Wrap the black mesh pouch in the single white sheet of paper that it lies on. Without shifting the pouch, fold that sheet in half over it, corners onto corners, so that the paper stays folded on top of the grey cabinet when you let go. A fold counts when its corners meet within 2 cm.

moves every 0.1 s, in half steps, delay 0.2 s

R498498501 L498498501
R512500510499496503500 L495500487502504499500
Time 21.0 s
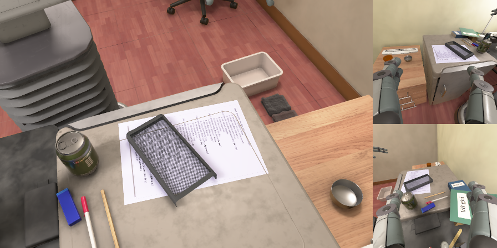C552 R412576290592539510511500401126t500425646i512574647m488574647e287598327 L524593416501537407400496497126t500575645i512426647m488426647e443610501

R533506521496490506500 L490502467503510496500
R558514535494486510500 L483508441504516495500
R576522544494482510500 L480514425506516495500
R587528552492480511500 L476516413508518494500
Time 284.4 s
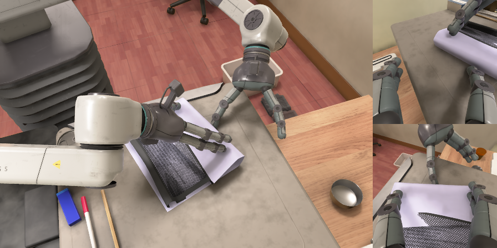C552 R495621343558567545565494425126t500425646i512574647m488574646e367575310 L522630345482553417404508526126t500575645i512426647m488426647e492602479

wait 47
R499492503
R501486502
R502482504
R503480505
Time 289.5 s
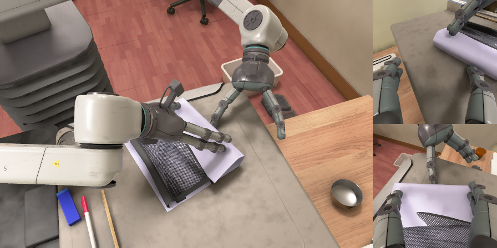C552 R495620343558567545565494425126t500425646i512574647m488574646e367575310 L522630345482553417404508526126t500575645i512426647m488426647e492602479

R503478505
R502478504
R499486503500502500500
hold
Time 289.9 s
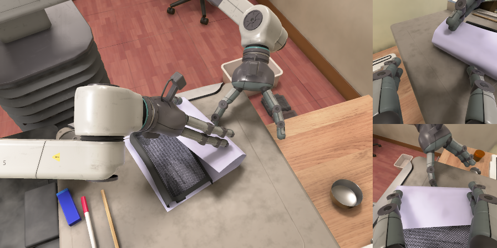C552 R496617343558567545565494425126t500425646i512574647m488574646e368573310 L522630345482553417404508526126t500575645i512426647m488426647e492602479

R496496500
hold
hold
hold
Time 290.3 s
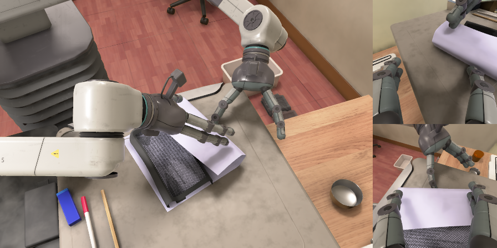C552 R496616344559567545565494424126t500425646i512574647m488574646e368572310 L522630345482553417404508526126t500575645i512426647m488426647e492602479

hold
hold
hold
hold
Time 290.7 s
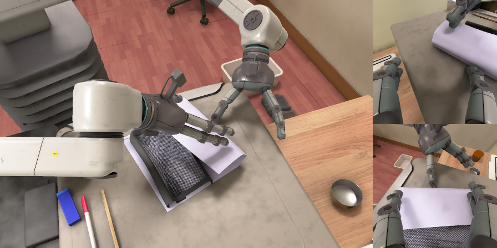C552 R496616344559567545565494424126t500425646i512574647m488574646e368572309 L522630345482553417404508526126t500575645i512426647m488426647e492602479

hold
hold
hold
hold
hold
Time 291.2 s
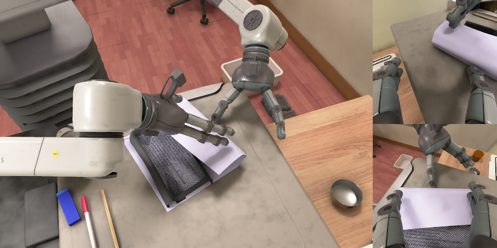C552 R496616344559567545565494424126t500425646i512574647m488574646e368572310 L522630345482553417404508526126t500575645i512426647m488426647e492602479

hold
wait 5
R479486481500506500500
R460478457502510499500e457486473
R447478426502512499500
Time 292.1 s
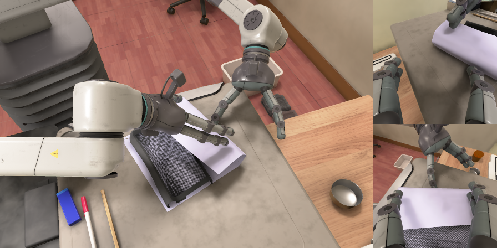C552 R496616344559567545565494424126t500425646i512574647m488574646e368572310 L522630345482553417404508526126t500575645i512426647m488426647e492602479

R445492414500510500500
R448504403
R452518401
R457532407496500497500
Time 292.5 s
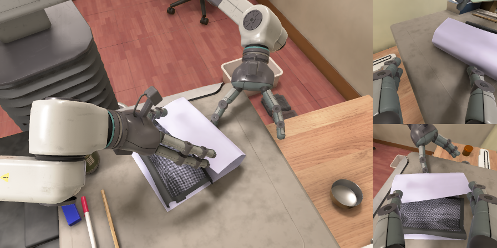C552 R486613328562567540558494419126t500425646i512574647m488574646e357570304 L522630345482553417404508526126t500575645i512426647m488426647e492602479

R462544416493500495500
R468550438
R476548458
R487542480 L502496495499502498500
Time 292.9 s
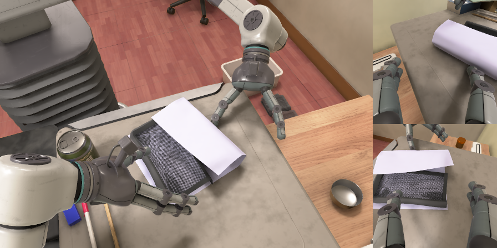C552 R478621310564567538558491419126t500425646i512574647m488574646e348574302 L522630345482553417404508526126t500575645i512426647m488426647e492602479

R495532494 L506494490500504500500
R498524501 L509492487
R498514501 L507488487
R498508501 L500486491
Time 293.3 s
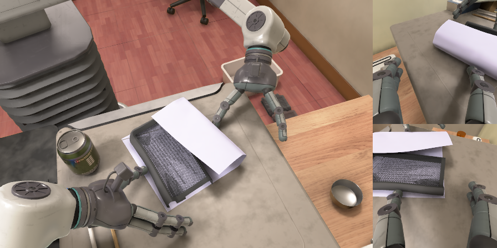C552 R476629306564567538558490419126t500425646i512574647m488574646e347579304 L523629344481553418404508528126t500575645i512426647m488426647e493603477

Rt500501500 L495482494
R497506504 L488478495
L486474494
Rt500502500 L480470492
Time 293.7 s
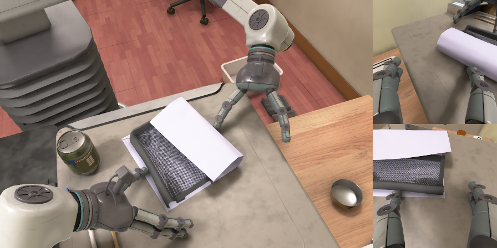C552 R476630305564567539558492419126t500424645i512574647m488574646e348580305 L523627342481553418404508528126t500575645i512426647m488426647e495602475

L474470489e503502492
L470476486e502504490
Rt500502501 L469480484
L479488490
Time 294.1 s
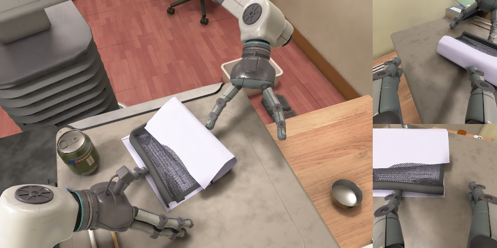C552 R476630306563567539558492419126t500424645i512574647m488574646e348580305 L520623340481553418404508528126t500575645i512426647m488426647e496601475

hold
hold
Rt500503502
hold
hold
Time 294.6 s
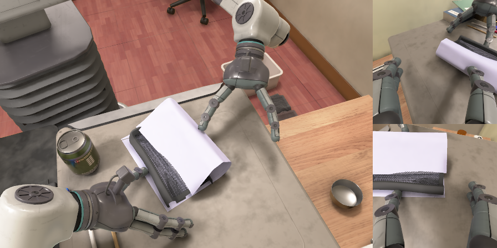C552 R476630306563567539558492419126t500424645i512574647m488574646e348580305 L516620338481553418404508528126t500575645i512426647m488426647e496601474

hold
Rt500503501
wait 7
L492494497
L485492492
Rt500504501 L481490489
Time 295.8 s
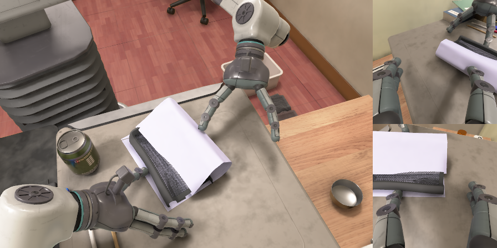C552 R476630306563567539558492419126t500425645i512574647m488574646e348580305 L516620338481553418404508528126t500575645i512426647m488426647e496601474

L481490489
L481490489
L482492491
L487496493
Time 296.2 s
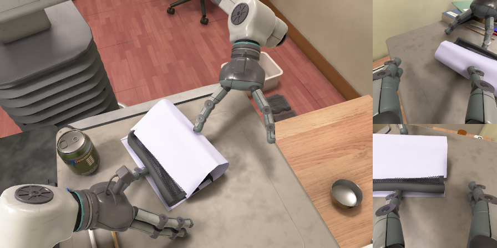C552 R476630306563567539558492419126t500425645i512574647m488574646e348580305 L513619336481553418404508528126t500575645i512426647m488426647e497601474

hold
hold
Rt500504502
hold
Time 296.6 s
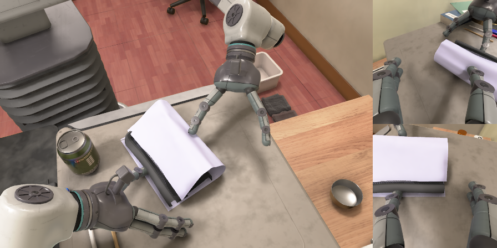C552 R476630306563567539558492419126t500425645i512574647m488574646e348580305 L511619335481553418404508528126t500575645i512426647m488426647e497601473

L498496501
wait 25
Rt500505502
hold
hold
hold
hold
hold
hold
hold
hold
hold
hold
hold
hold
hold
hold
hold
Rt500504501
hold
hold
hold
hold
hold
Rt500504502
hold
hold
Rt500505502
hold
hold
hold
hold
hold
hold
hold
hold
hold
hold
hold
hold
hold
hold
Rt500506502
hold
hold
hold
Rt500506503
hold
hold
hold
Rt500506502
hold
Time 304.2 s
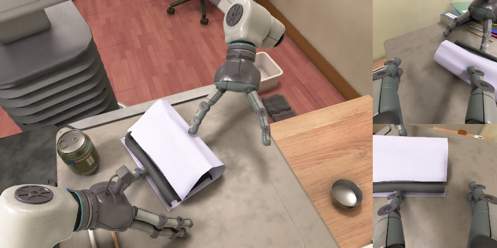C552 R476630306563567539558492419126t500425646i512574647m488574646e348580305 L511619335481553418404508528126t500575645i512426647m488426647e497601473

Rt500505502
hold
Rt500504501
hold
hold
hold
hold
Rt500504502
hold
hold
hold
hold
Rt500504501
hold
hold
Rt500503501
hold
hold
Rt500504502
hold
Rt500505502
hold
hold
hold
hold
hold
hold
hold
hold
hold
Rt500505502
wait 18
Rt500506502
hold
hold
hold
hold
hold
hold
Rt500506503
hold
hold
Rt500506502
hold
Rt500505502
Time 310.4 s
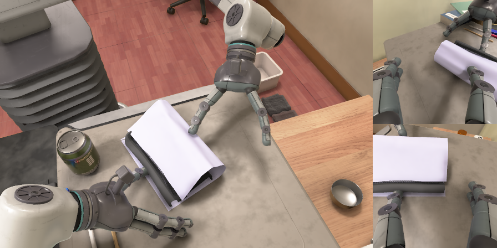C552 R476630306563567539559492419126t500426646i512574647m488574646e348580305 L511619335481553418404508528126t500575645i512426647m488426647e497601473

Rt500505502
hold
Rt500504501
hold
hold
hold
hold
hold
hold
hold
hold
Rt500504501
hold
Rt500504502
hold
Rt500505502
Rt500505502
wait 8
L505498506
L513500512
L523504518
L528508519
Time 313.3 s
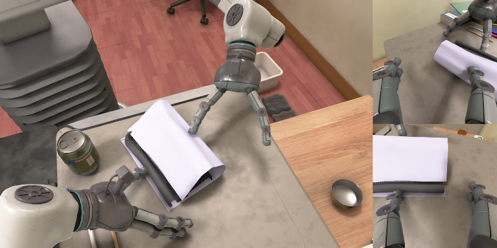C552 R476630306563567539558492419126t500425646i512574647m488574646e348580305 L511619335481553418404508528126t500575645i512426647m488426647e497601473

L531510520
L530514523
L525516523
L522518520
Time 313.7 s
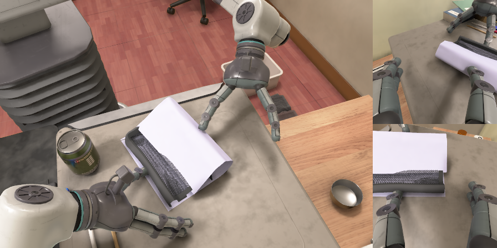C552 R476630306563567539558492419126t500425646i512574647m488574646e348580305 L517621339481553418404508528126t500575645i512426647m488426647e496601475

L517520516
Rt500504502 L511520512
L505512506
L501502502499500498500
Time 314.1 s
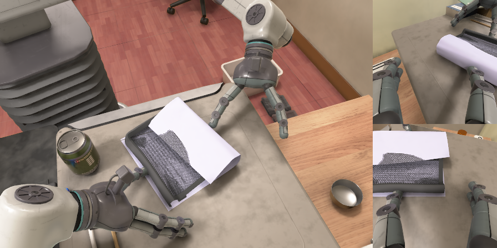C552 R476630306563567539558492419126t500425646i512574647m488574646e348580305 L522624342481553418404508528126t500575645i512426647m488426647e495601477

Rt500504501
hold
hold
Rt500503501
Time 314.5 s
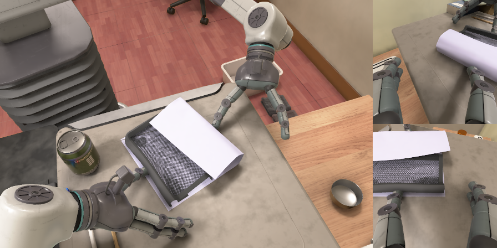C552 R476630306563567539558492419126t500425646i512574647m488574646e348580305 L523627343481553417404509528126t500575645i512426647m488426647e494602477

hold
L498498501
L503500501500498500500
L506504499500494500500
Rt500504502 L506506495
R498502501 L504506491
R496494502496498497500 L504502494
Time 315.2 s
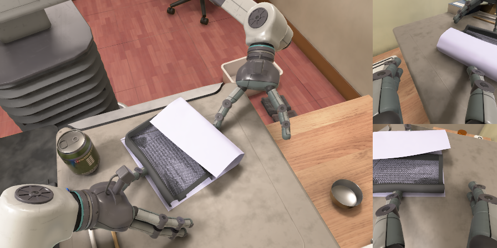C552 R476630306563567539558492419126t500425645i512574647m488574646e348580305 L524627343482553417404509526126t500575645i512426647m488426647e494602477

R496482505497496499500
R490464512497496504500
R485452523499496507500t500499499
R486466534498490510500t500497499
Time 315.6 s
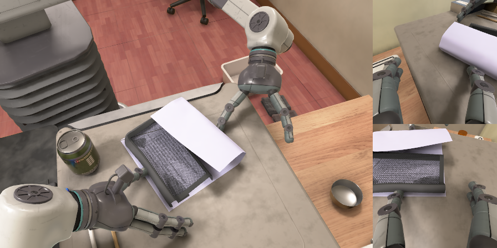C552 R476629306563567540559492420126t500427647i512574647m488574646e348579304 L525629342483553417404509525126t500575645i512426647m488426647e494603476

R490482546497482511500
R494492550497478511500t500498499
R493494553496476509500
R498498562498472505500e535490507
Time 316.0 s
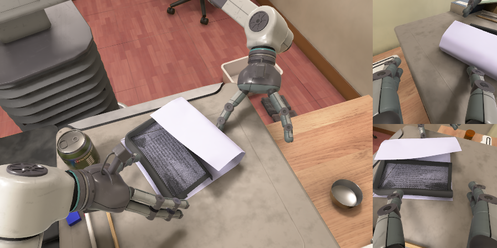C552 R474623312555571543565494425126t500426646i512574647m488574646e348574302 L525629342483553417404509525126t500575645i512426647m488426647e494603476

R502502571499470503500
R509504558501476502500
R513500538501486502500
R507500519
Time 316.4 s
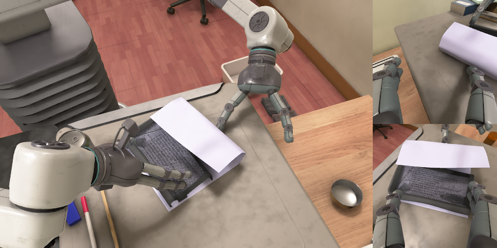C552 R474623325543574551578497438126t500425646i512574647m488574646e354572303 L525629342483553417404509525126t500575645i512426647m488426647e494603476

R501498506500498500500
hold
hold
hold
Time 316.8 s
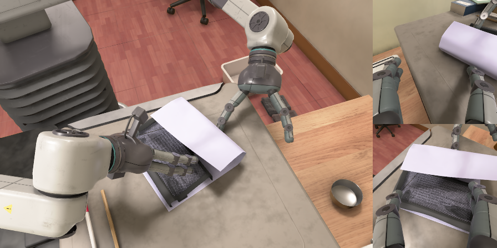C552 R476624330539575554582498443126t500425645i512574647m488574646e358573305 L525629342483553417404509525126t500575645i512426647m488426647e494603476

hold
hold
hold
hold
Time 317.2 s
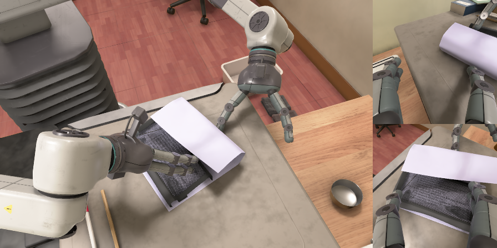C552 R476624330539575554583497444126t500425645i512574647m488574646e359573305 L525629342483553417404509525126t500575645i512426647m488426647e494603476

hold
hold
hold
hold
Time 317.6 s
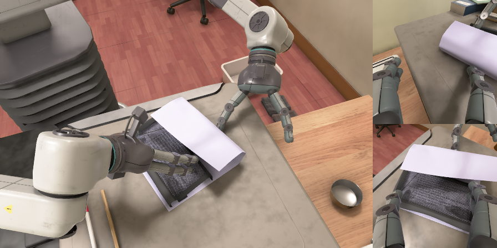C552 R476624330539575554583497444126t500425645i512574647m488574646e359573305 L525629342483553417404509525126t500575645i512426647m488426647e494603476

hold
R501498502 L498496501
R505500504 L501496502
R514500513 L501494502
R520498517 L499492503
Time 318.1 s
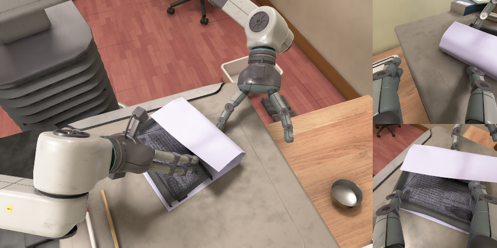C552 R476624330539575554582497444126t500425645i512574647m488574646e359573305 L525629342483553417404509525126t500575645i512426647m488426647e494603476

R515496512 L496490500
L493488499
R492496497 L491484496
R483496493 L488480495
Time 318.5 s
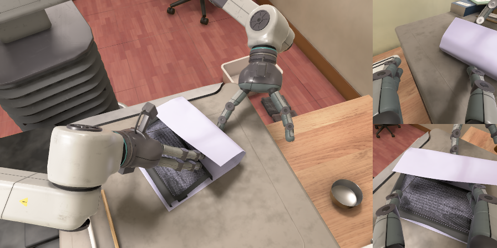C552 R480624332539575554583498444126t500425645i512574647m488574646e362573307 L525628342483553417404509525126t500575645i512426647m488426647e494602476

R476496488 L485478492
R472498485 L481474489
R470498481 L478476489
R470498481499498498500 L477480489
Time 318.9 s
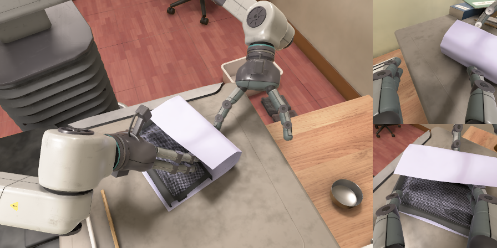C552 R476624330539575554582497443126t500425645i512574647m488574646e360573306 L523624341483553417404509525126t500575645i512426647m488426647e495601476

R474500484 L478486491
R478500489498498496500 L483488493
R487500496 L489492497
hold
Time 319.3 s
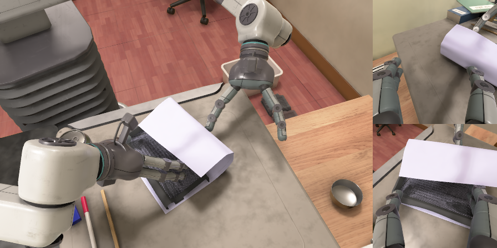C552 R471625327539575554583496444126t500425645i512574647m488574646e355573304 L519621338483553417404509525126t500575645i512426647m488426647e497600475

hold
hold
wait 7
R492498497495494498500
R487502496489490497500
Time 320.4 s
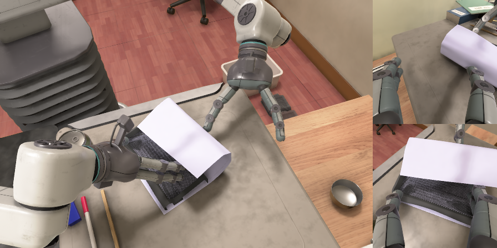C552 R470625326540574554583495445126t500425645i512574647m488574646e353574303 L519621338483553417404509525126t500575645i512426647m488426647e497600475

R485506497483490493500
R487510500481492489500
R492510502484498486500
R495510503488502486500
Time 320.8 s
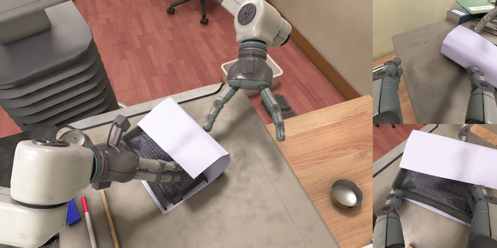C552 R469626325539577550586490449126t500425645i512574647m488574646e352573303 L519621338483553417404509525126t500575645i512426647m488426647e497600475

R496506505493504490500 L495496498e495508491
R495504503495504496500 L492494497
R496506502
hold
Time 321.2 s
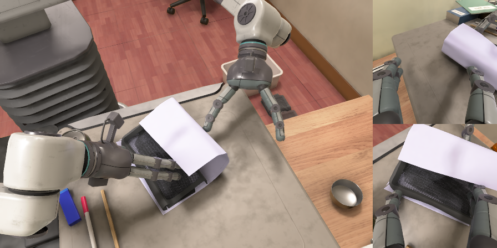C552 R468627325546578544584478451126t500424645i512574647m488574646e347573302 L518621338483553417404509525126t500575645i512426647m488426647e496600475

hold
R497506504498500496500
Rt500501501
hold
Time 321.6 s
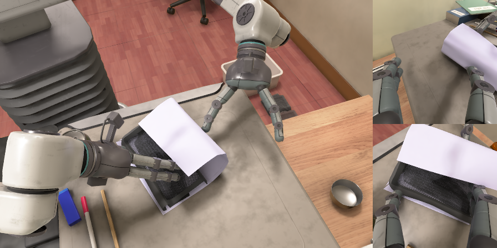C552 R468627325546578543584478450126t500424645i512574647m488574646e347573302 L518621338483553417404509525126t500575645i512426647m488426647e496601474

Rt500502501
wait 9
Rt500502501
hold
hold
hold
hold
Rt500503500
hold
hold
Rt500503501
hold
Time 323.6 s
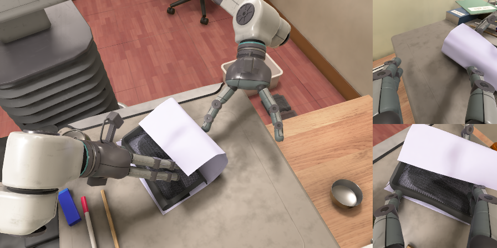C552 R468627325546578543584478450126t500425645i512574647m488574646e347573302 L518621338483553417404509525126t500575645i512426647m488426647e496601474

Rt500503502
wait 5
Rt500503502
hold
hold
hold
Rt500503501
hold
hold
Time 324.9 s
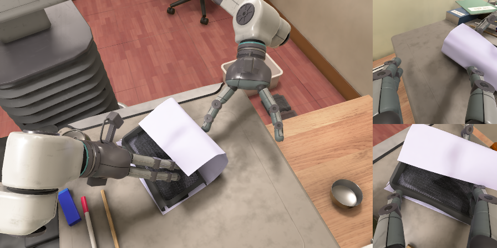C552 R468627325546578543584478450126t500425646i512574647m488574646e347573302 L518621338483553417404509525126t500575645i512426647m488426647e496601474

hold
Rt500503500
hold
hold
hold
hold
hold
Rt500504502
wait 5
Rt500504502
hold
hold
hold
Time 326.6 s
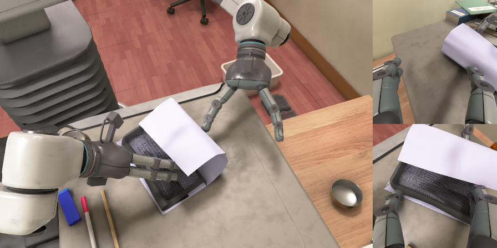C552 R468627325546578543584478450126t500425645i512574647m488574646e347573302 L518621338483553417404509525126t500575645i512426647m488426647e496601474

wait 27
Rt500503501
hold
hold
hold
hold
hold
hold
hold
hold
hold
hold
hold
hold
hold
Rt500504502
hold
hold
hold
hold
hold
hold
hold
Rt500503501
hold
hold
hold
Rt500503501
hold
hold
hold
hold
hold
hold
hold
hold
hold
hold
hold
hold
hold
hold
hold
hold
hold
Rt500504501
Rt500504502
hold
hold
hold
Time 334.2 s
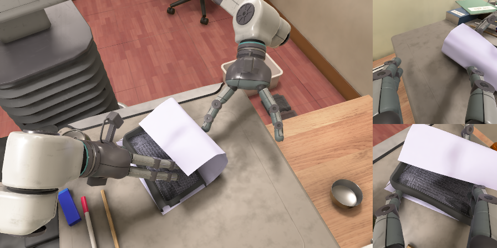C552 R468627325546578543584478450126t500425646i512574647m488574646e347573302 L518621338483553417404509525126t500575645i512426647m488426647e496601474

hold
hold
hold
hold
Rt500503501
hold
hold
hold
Rt500503501
hold
hold
hold
hold
Rt500502501
hold
hold
hold
hold
hold
hold
hold
hold
hold
hold
hold
hold
hold
hold
hold
hold
hold
Rt500502500
hold
hold
Rt500502501
hold
hold
hold
Rt500503501
hold
Rt500503502
Rt500504502
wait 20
Rt500503501
hold
hold
hold
hold
hold
hold
Rt500504502
hold
hold
hold
hold
hold
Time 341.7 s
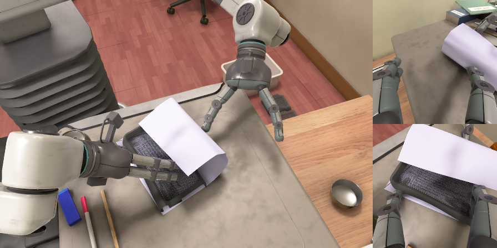C552 R468627325546578543584478450126t500425646i512574647m488574646e347573302 L518621338483553417404509525126t500575645i512426647m488426647e496601474

Rt500503501
hold
hold
hold
Rt500503501
hold
hold
hold
hold
hold
hold
Rt500502501
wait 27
Rt500502500
hold
hold
Rt500502501
hold
hold
Rt500503502
hold
Rt500504502
hold
hold
hold
hold
Rt500503501
hold
hold
hold
hold
hold
hold
Rt500502501
hold
hold
hold
hold
hold
R496508500498504496500 L492496497
R493508499500510496500 L488494495
R492506497500512496500 L485494492
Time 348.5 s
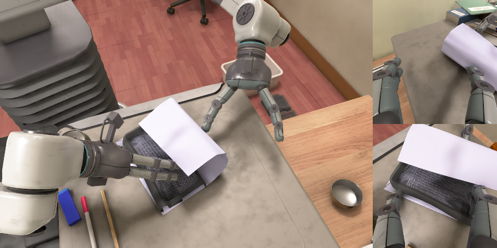C552 R468627325546578543584478450126t500425646i512574647m488574646e347573302 L518621338483553417404509525126t500575645i512426647m488426647e496601474

R492506497500512496500t500502500 L487494493
R492506497500514496500 L485494492
R491506496499514494500 L482492491
R491506496499516494500 L479492490
